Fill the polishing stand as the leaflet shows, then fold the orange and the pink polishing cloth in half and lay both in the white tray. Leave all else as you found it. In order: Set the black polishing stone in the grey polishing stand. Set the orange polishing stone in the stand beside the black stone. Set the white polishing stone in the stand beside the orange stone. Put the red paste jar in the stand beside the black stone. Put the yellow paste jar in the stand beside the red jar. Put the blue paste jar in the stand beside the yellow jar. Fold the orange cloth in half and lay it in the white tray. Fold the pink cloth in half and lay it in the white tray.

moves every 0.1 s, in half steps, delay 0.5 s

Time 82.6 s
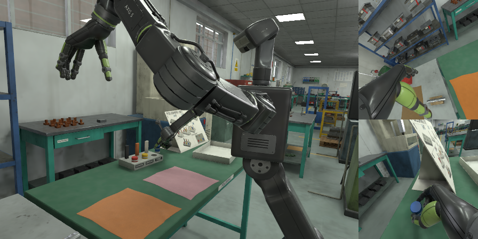C509 R471607617441571538554500584017t515525624i516569625m506544573r490541565l479540559e545527580 L440499404501600499595499469096t515512623i521394624m504394625r487393622l472396602e503498352

Rt504522493i498476492m500500497r500500497l500501498
Rt505521494i501478493m500500497l500501498
Rt504518495i501480494m500500497r500501497l500501498
Rt503516496i501482495l500501498
Rt502515496i501484496m500501498
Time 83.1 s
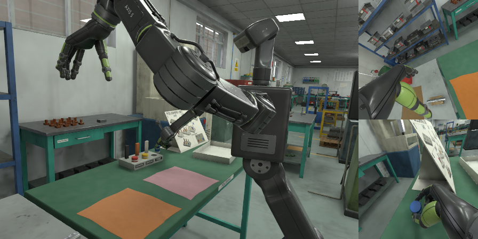C509 R471606617441571539554500584014t514527623i519569625m506544568r490540561l479540555e545528580 L440499404501600499595499469096t515512623i521394624m504394625r487393622l472396602e503498352

Ri502485496r500501499l500501499
Rt501515496
Rr499502499
R500498500t501516496i503484496
hold
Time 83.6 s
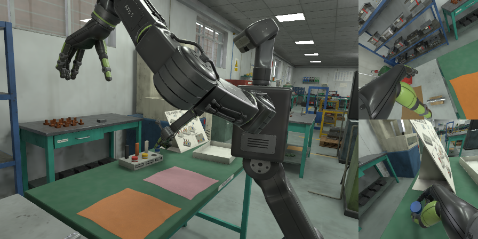C509 R471607617441571538554500584016t516525624i515569625m506544564r490541557l478541551e545528580 L440499404501600499595499469096t515512623i521394624m504394625r487393622l472396602e503498352

R502486492
R503466480500498500500i502483495
R502450460t501517496
R501442436500496500500i502482495
R500446420
R499456410500496500500
